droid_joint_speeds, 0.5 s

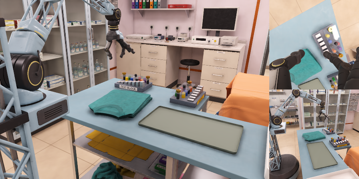R joints -21 40 -20 77 13 62 30, 846 113 248, 6 -1 -100, 86 -50 6, 59, tips 0 -42 176, 30 124 157, 0 40 178, -30 124 157. Torso joints 504. Base. Camera -392 -757 537, 81 47 -34, 50 -86 0

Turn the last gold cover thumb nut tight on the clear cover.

[0.00, -0.01, 0.00, 0.01, 0.00, 0.00, 0.00, 0.61, 0.000, 0.000, 0.000, 0.000, 0.000, 0.000, 0.000, 0.000, 0.000, 0.000, 0.000, 0.000, 0.000, 0.000, 0.000, 0.000]
